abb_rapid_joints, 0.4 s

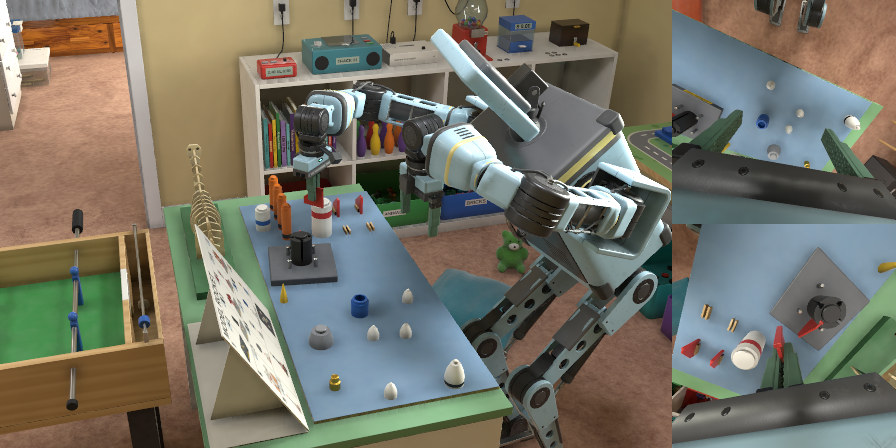R joints 136 52 -90 93 97 -99 99, 556 -316 178, -1 0 -100, 84 54 -1, 3. L joints 147 21 -87 100 -67 97 -99, 455 45 261, 0 0 -100, 0 100 0, 110. Torso joints 279. Base. Camera 1272 1357 1096, -37 -79 -48, -91 42 0
T_ROB_R: MoveAbsJ [135.8,51.7,-89.8,92.7,97.4,-98.7,98.6], vmax, fine, tool0;
T_ROB_R: g_MoveTo 2.9;
T_ROB_L: MoveAbsJ [147.4,20.5,-86.6,99.8,-67.3,97.2,-98.7], vmax, fine, tool0;
T_ROB_L: g_MoveTo 110.0;
Set_torso [278.9];
Set_base [0.0,0.0,0.0];

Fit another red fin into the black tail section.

T_ROB_R: MoveAbsJ [134.3,38.4,-90.2,73.4,95.0,-97.5,67.0], vmax, fine, tool0;
T_ROB_R: g_MoveTo 0.0;
T_ROB_L: MoveAbsJ [147.3,20.6,-86.6,99.8,-67.3,97.1,-98.7], vmax, fine, tool0;
Set_base [-0.1,0.0,0.0];
